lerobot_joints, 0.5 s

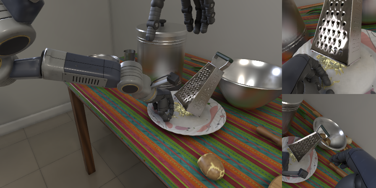R joints -39 74 52 94 -48 -98 -33, 565 -178 326, 0 0 -100, 100 0 0, 96, tips 15 -12 123, 21 106 124, 4 106 125, -13 107 122, -28 104 102. L joints -39 56 36 21 -63 -40 83, 678 -91 9, 20 -32 -93, -86 -51 -1, 2, tips 18 -34 106, 18 -57 108, 7 -44 69, -10 -42 61, -21 -40 55. Torso joints 580. Camera 272 -449 408, 53 68 -50, 79 -62 -1
{"right_j1.pos": -39.2, "right_j2.pos": 74.2, "right_j3.pos": 51.9, "right_j4.pos": 93.9, "right_j5.pos": -48.4, "right_j6.pos": -98.1, "right_j7.pos": -33.4, "right_grip.pos": 100, "right_thumb_x.pos": 14.9, "right_thumb_y.pos": -12.0, "right_thumb_z.pos": 123.1, "right_index_x.pos": 21.1, "right_index_y.pos": 105.6, "right_index_z.pos": 124.2, "right_middle_x.pos": 3.9, "right_middle_y.pos": 106.3, "right_middle_z.pos": 125.3, "right_ring_x.pos": -12.6, "right_ring_y.pos": 106.7, "right_ring_z.pos": 121.6, "right_little_x.pos": -28.2, "right_little_y.pos": 104.3, "right_little_z.pos": 102.2, "left_j1.pos": -38.8, "left_j2.pos": 56.3, "left_j3.pos": 35.7, "left_j4.pos": 21.3, "left_j5.pos": -62.8, "left_j6.pos": -39.8, "left_j7.pos": 82.7, "left_grip.pos": 2, "left_thumb_x.pos": 17.7, "left_thumb_y.pos": -33.6, "left_thumb_z.pos": 106.2, "left_index_x.pos": 18.5, "left_index_y.pos": -56.8, "left_index_z.pos": 108.0, "left_middle_x.pos": 6.6, "left_middle_y.pos": -43.7, "left_middle_z.pos": 68.6, "left_ring_x.pos": -10.3, "left_ring_y.pos": -41.5, "left_ring_z.pos": 61.3, "left_little_x.pos": -21.4, "left_little_y.pos": -40.0, "left_little_z.pos": 54.9, "t1.pos": 579.8}

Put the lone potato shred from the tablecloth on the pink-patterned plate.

{"right_j1.pos": -39.3, "right_j2.pos": 74.2, "right_j3.pos": 51.9, "right_j4.pos": 94.0, "right_j5.pos": -48.4, "right_j6.pos": -98.1, "right_j7.pos": -33.4, "right_grip.pos": 100, "right_thumb_x.pos": 14.9, "right_thumb_y.pos": -12.0, "right_thumb_z.pos": 123.1, "right_index_x.pos": 21.1, "right_index_y.pos": 105.6, "right_index_z.pos": 124.3, "right_middle_x.pos": 3.9, "right_middle_y.pos": 106.3, "right_middle_z.pos": 125.3, "right_ring_x.pos": -12.6, "right_ring_y.pos": 106.7, "right_ring_z.pos": 121.6, "right_little_x.pos": -28.2, "right_little_y.pos": 104.3, "right_little_z.pos": 102.2, "left_j1.pos": -42.9, "left_j2.pos": 53.5, "left_j3.pos": 38.4, "left_j4.pos": 32.0, "left_j5.pos": -57.6, "left_j6.pos": -43.7, "left_j7.pos": 74.8, "left_grip.pos": 4, "left_thumb_x.pos": 17.8, "left_thumb_y.pos": -32.7, "left_thumb_z.pos": 106.3, "left_index_x.pos": 18.2, "left_index_y.pos": -60.7, "left_index_z.pos": 108.0, "left_middle_x.pos": 6.6, "left_middle_y.pos": -42.4, "left_middle_z.pos": 72.9, "left_ring_x.pos": -10.3, "left_ring_y.pos": -41.4, "left_ring_z.pos": 64.3, "left_little_x.pos": -21.6, "left_little_y.pos": -40.0, "left_little_z.pos": 58.0, "t1.pos": 579.8}
